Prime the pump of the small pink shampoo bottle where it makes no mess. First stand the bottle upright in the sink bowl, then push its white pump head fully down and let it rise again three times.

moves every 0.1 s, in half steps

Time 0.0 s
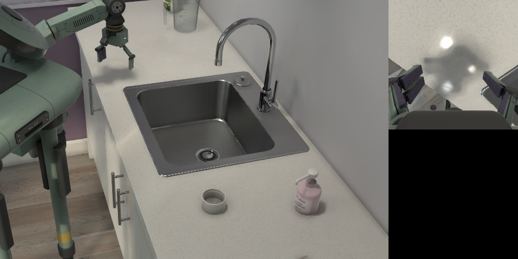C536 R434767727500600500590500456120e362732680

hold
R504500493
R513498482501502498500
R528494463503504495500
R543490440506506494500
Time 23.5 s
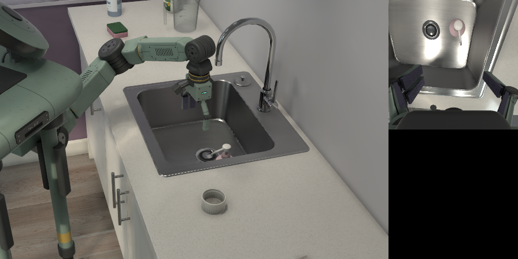C536 R511754620500600500542500409120e443727668

hold
hold
hold
hold
hold
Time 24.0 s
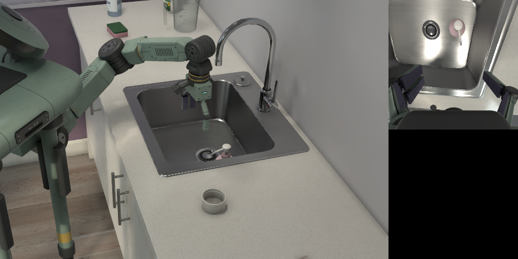C536 R511754620500600500542500409120e443727668

done
